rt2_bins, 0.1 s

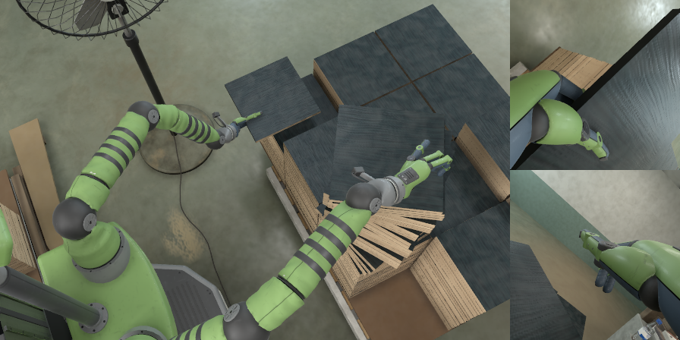R 932 -161 1221, 48 -9 -87, 88 13 46, 0, tips 73 112 91, 22 80 122, 5 84 130. L 768 558 590, 99 8 -6, 9 -42 90, 15, tips 13 -33 147, 22 -67 144, 5 -60 145. Camera 410 -478 2505, 11 39 -91, 90 -44 -8

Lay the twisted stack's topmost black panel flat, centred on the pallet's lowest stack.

0 128 128 128 128 128 128 255 128 128 128 128 128 128 128 128 128 128 124 116 128 128 128 255 128 128 128 128 128 128 128 128 128
